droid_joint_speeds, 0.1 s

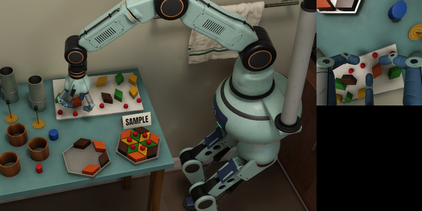R joints 6 43 78 1 50 45, 574 -57 71, 0 0 -100, 62 -79 0, 46, tips 0 -31 133, 27 16 132, -27 16 132. Torso joints 250. Base. Camera 638 1125 1248, -21 -68 -70, -97 22 8

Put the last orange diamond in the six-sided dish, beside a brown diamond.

[0.30, 0.17, -0.24, 0.06, 0.09, -0.77, 0.68, 0.000, 0.000, 0.000, 0.000, 0.000, 0.000, 0.000, 0.000, 0.000, 0.000, 0.000, 0.000, 0.00]
